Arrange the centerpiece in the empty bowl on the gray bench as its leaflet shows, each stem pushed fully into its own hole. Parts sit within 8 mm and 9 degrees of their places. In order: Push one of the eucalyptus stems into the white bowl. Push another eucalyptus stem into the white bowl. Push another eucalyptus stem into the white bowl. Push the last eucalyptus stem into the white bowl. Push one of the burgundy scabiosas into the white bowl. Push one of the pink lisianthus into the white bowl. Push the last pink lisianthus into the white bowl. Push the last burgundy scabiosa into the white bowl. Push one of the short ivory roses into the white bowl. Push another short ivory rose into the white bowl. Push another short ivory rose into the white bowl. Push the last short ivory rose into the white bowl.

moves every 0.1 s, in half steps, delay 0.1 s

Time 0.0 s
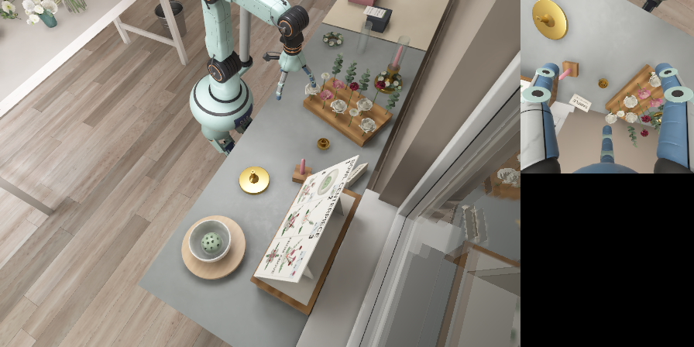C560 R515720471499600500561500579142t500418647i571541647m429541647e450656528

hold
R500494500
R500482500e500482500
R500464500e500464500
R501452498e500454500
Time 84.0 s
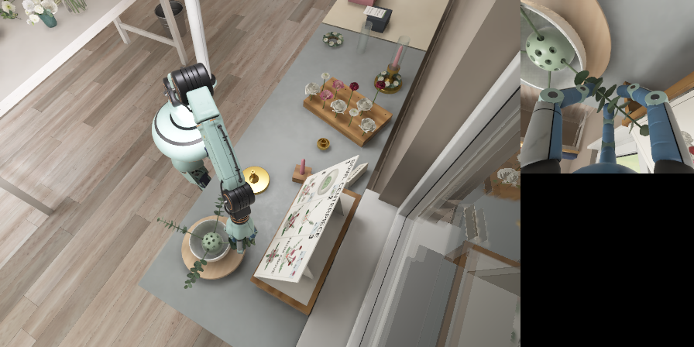C560 R468770335492597476586495449036t500473644i521516646m479515646e442664417

Rt500482502
R497500500t500484502
Rt500485502i501500500
Rt500487502
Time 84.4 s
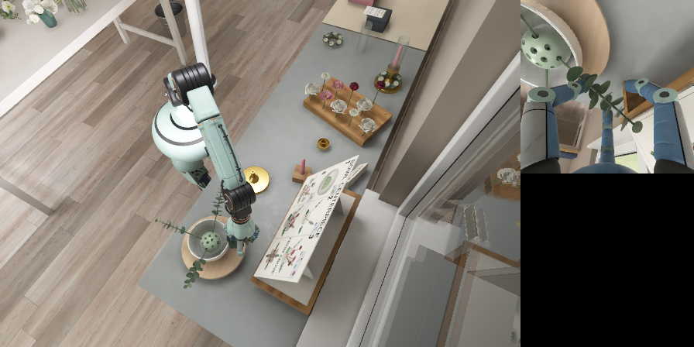C560 R468770335492597476586495449058t500461645i531519647m469519647e442664417

Rt500488502
Rt500489502
R496504502
R502496501t500490502
R510486500t500491502
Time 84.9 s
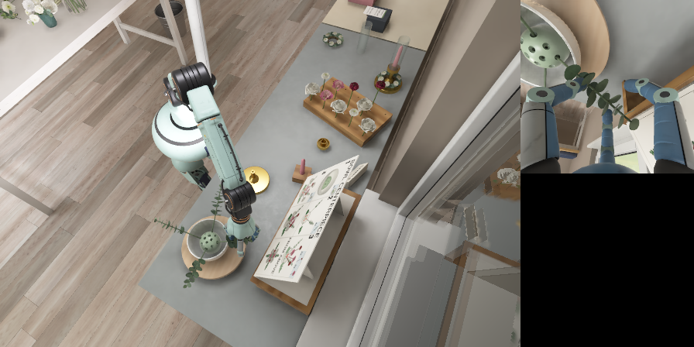C560 R469769335492597476586495449061t500458646i531519647m468519647e442664418

R517476500
R525468503t500498500i500499500m500499500
R534464514t500508498i495497498m505497498
R538464532t500502499i501501500m499500500
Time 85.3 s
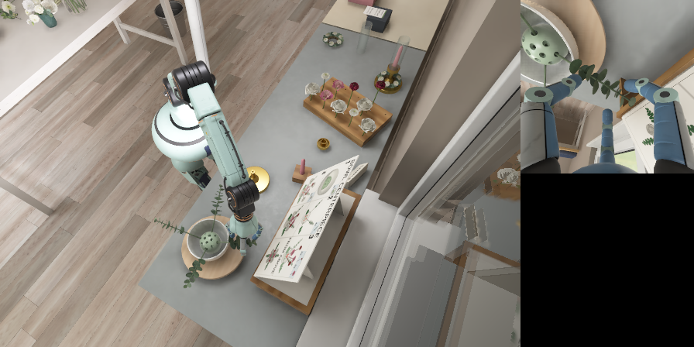C560 R473763335492597476586495449066t500450648i531518646m468518647e444663420

R546466560t500510499m498501500
R553468584t500503499i499499500m501499500
R560470599503502500500t500504500i502501501m498501501
R563472604504502498500t500502500i499499500m501500500
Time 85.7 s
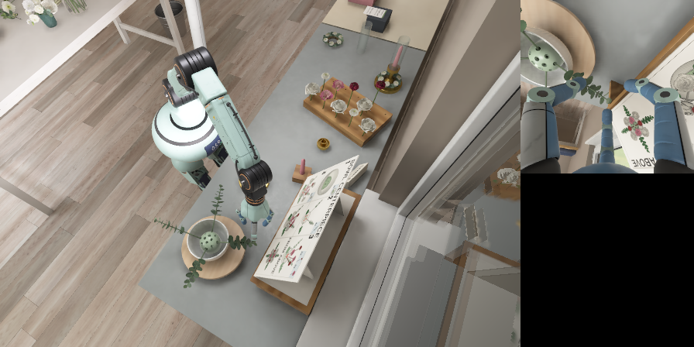C560 R482757347492597476586495449060t500458647i531518646m469518646e445657428

R563476604505504496500t500506500i495497499m505497499
R564476607506508495500t500503500i502501500m498501500
R564478607507508493500
R565480608507508493500
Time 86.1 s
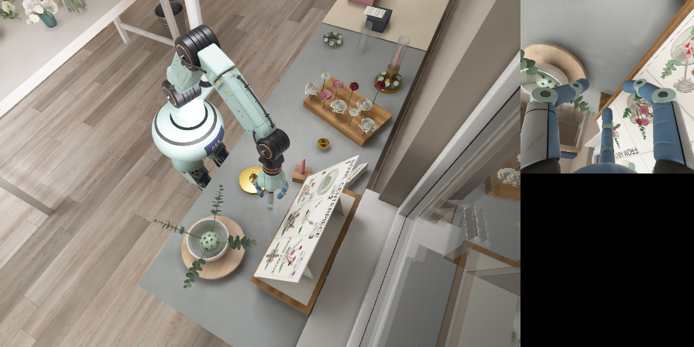C560 R496751370493597478584494445053t500462646i529517646m471517646e447651440

R564484607507508493500m498501500
R565484605507508493500
R567486606507508493500
R568486608507510493500
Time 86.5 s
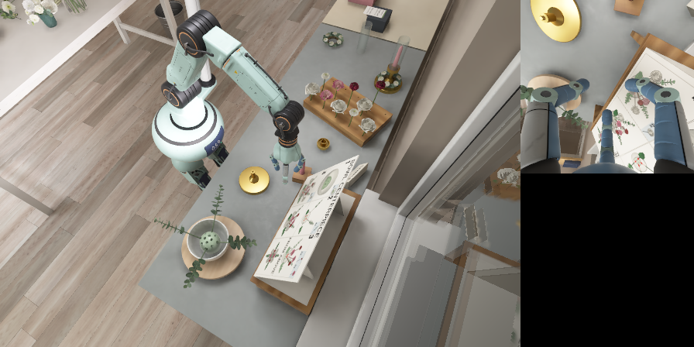C560 R512746397497599483579492440060t500462646i533519647m467519646e449647452

R565488605507510493500
R567490606507508493500
R567492606507508493500
R569494606509510491500
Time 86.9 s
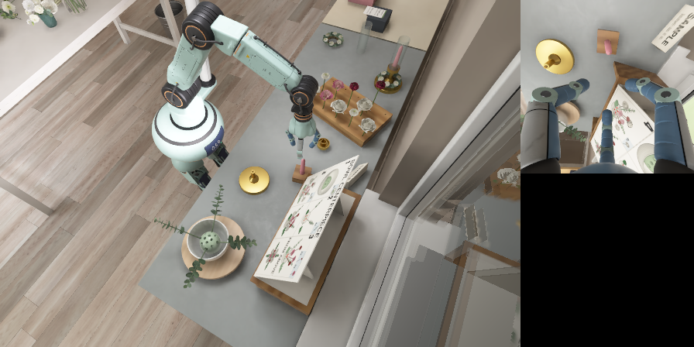C560 R526744421501599487574491434060t500462646i533519647m467519646e453647459

R568494605509510491500
R567496606507508493500
R567498606507508493500
R569498606507510493500
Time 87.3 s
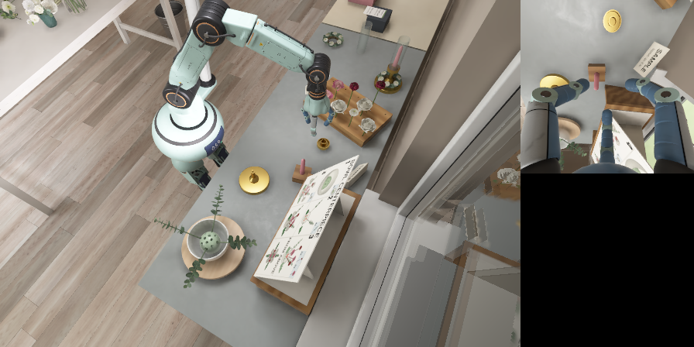C560 R541743444505599491569490428060t500462646i533519647m467519646e459650466

R569500606507510493500
R569502606507510490500
R569504603507510490500
R569506603507508493500
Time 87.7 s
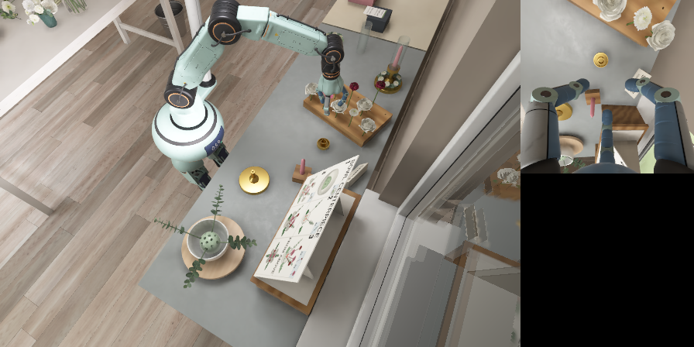C560 R556743468510599495562490423060t500462646i533519647m467519646e468656473

R571510604507508493500
R570512602506508492500
R566514596506508492500
R561514587506508492500
